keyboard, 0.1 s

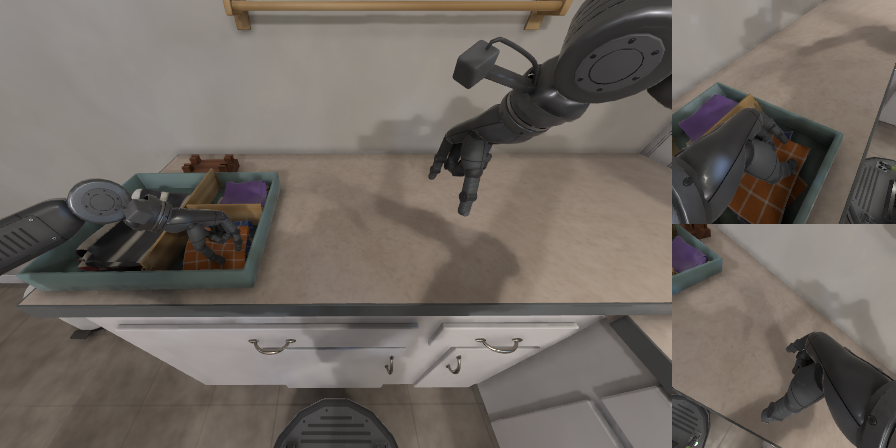R 186 217 313, -8 99 -9, -7 9 99, 69, tips 15 -11 123, 15 103 124, 6 44 74, -10 40 66, -21 39 60. L -240 393 318, 31 93 -21, -57 0 -82, 16, tips 15 -25 124, 16 -68 125, 6 -43 74, -10 -40 66, -21 -39 59. Base. Head 0 42. Camera 434, 0 69 72, 100 0 0

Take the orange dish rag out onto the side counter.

L> z2
